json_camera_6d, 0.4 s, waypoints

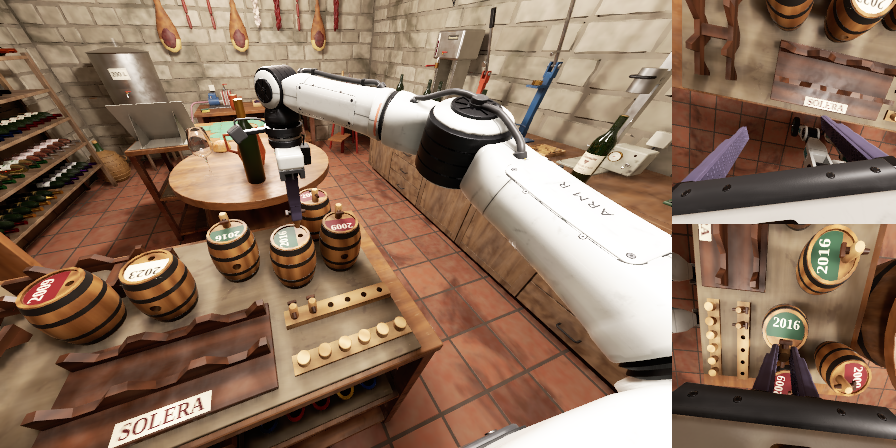R -97 -29 541, 0 78 63, -28 -60 75, 19. L -450 212 200, 0 78 63, 77 -40 49, 128. Base. Head -19 39. Camera 561, 0 -78 -63
{"right": {"position": [-0.097, -0.029, 0.541], "rotation": [-0.960, 0.176, -0.216, -0.278, -0.604, 0.747], "gripper": 0.019}, "left": {"position": [-0.450, 0.212, 0.200], "rotation": [-0.632, -0.485, 0.604, 0.775, -0.395, 0.493], "gripper": 0.128}, "base": [0.000, 0.000, 0.000], "head": [-0.333, 0.678]}

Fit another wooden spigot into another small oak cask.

{"right": {"position": [-0.093, -0.009, 0.559], "rotation": [-0.961, 0.176, -0.214, -0.277, -0.605, 0.747], "gripper": 0.000}, "left": {"position": [-0.450, 0.212, 0.200], "rotation": [-0.632, -0.485, 0.604, 0.775, -0.395, 0.493], "gripper": 0.128}, "base": [0.000, 0.000, 0.000], "head": [-0.333, 0.678]}
